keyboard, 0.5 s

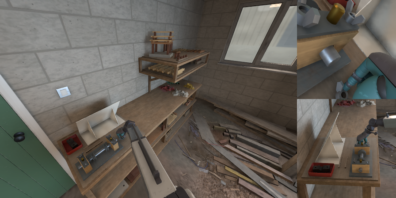R -263 858 669, 1 100 1, -94 0 34, 2, tips 15 33 122, 16 63 122, 6 36 87, -9 31 78, -18 32 70. Base. Camera 1685, 0 53 85, 100 0 0

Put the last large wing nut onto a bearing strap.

> a5 r38 s9 q2 x2 thumb 0 9 -3 index 1 -7 -2 middle 1 -4 -8 ring 0 -2 -5 little 2 -2 -7
